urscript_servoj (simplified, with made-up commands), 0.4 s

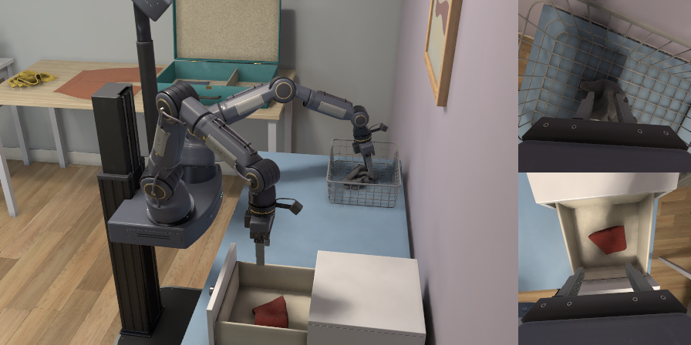R joints 5 20 -30 84 -8 68 -31, 427 -467 1007, 0 0 -100, 1 -100 0, 77. L joints 14 64 -6 42 -17 55 6, 697 389 837, 24 7 -97, 28 -96 0, 38. Torso joints 501. Base. Camera 649 -1666 1892, -17 87 -47, 98 18 -1
right: servoj([0.0812, 0.3447, -0.5312, 1.4633, -0.1316, 1.1810, -0.5439])
right: rq_move(77)
left: servoj([0.2369, 1.1199, -0.0969, 0.7312, -0.2914, 0.9569, 0.1078])
left: rq_move(166)
set_torso([0.501])
set_base([0.000, 0.000, 0.0000])

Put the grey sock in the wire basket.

left: servoj([0.2277, 1.0795, -0.0982, 0.7556, -0.2911, 0.9739, 0.1080])
set_base([0.000, 0.000, 0.0002])
